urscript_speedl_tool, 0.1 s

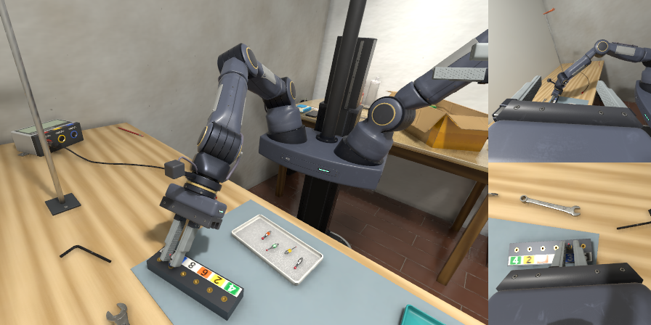R -105 361 329, -31 77 -56, -87 0 49, 14. L 338 16 421, -95 7 30, 30 32 90, 110. Camera 405, 3 45 89, 100 -7 0

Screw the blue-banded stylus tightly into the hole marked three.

speedl(in_tool([0.000, 0.005, 0.003, 0.89, 0.02, -1.01]), a=5) # right
rq_move(222) # right
speedl(in_tool([0.000, 0.000, 0.000, 0.00, 0.00, 0.00]), a=5) # left
rq_move(0) # left
